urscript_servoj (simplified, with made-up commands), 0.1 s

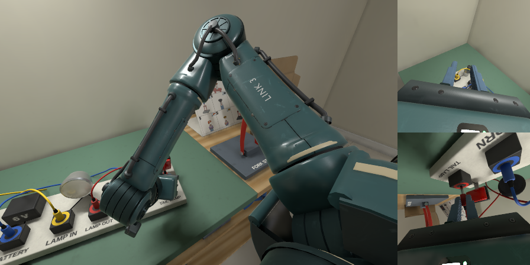R joints 121 20 -135 130 68 -95 -23, 411 -224 90, 52 -61 -60, 76 65 0, 12. L joints 144 16 -122 117 76 -91 -58, 484 139 298, 76 48 -43, 53 -85 0, 31. Torso joints 263. Base. Head -43 32. Camera 95 -61 453, 62 -58 -53, -68 -73 0
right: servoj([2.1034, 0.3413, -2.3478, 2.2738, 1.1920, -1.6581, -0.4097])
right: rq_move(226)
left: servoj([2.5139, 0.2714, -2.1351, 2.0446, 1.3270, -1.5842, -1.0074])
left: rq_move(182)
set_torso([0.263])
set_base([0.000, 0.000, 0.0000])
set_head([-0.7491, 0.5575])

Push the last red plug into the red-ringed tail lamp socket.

right: servoj([2.0829, 0.3364, -2.3604, 2.2648, 1.1729, -1.6528, -0.3995])
right: rq_move(254)
left: servoj([2.5121, 0.2699, -2.1356, 2.0417, 1.3267, -1.5835, -1.0087])
set_base([0.000, 0.000, 0.0003])
